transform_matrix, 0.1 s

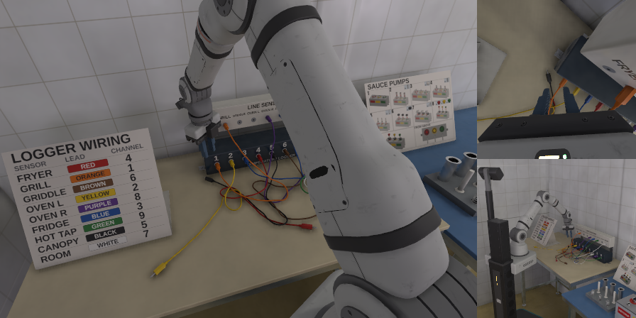R 665 -128 126, 11 -11 -99, 26 -96 13, 26. Base. Camera 70 199 568, 65 -49 -58, -63 -78 -5
matrix: 0.959 0.264 0.106 0.665 0.275 -0.956 -0.105 -0.128 0.074 0.130 -0.989 0.126; gripper: 0.026
base: 0.000 0.000 0.000

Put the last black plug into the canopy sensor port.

matrix: 0.952 0.282 0.116 0.666 0.294 -0.951 -0.098 -0.117 0.083 0.128 -0.988 0.087
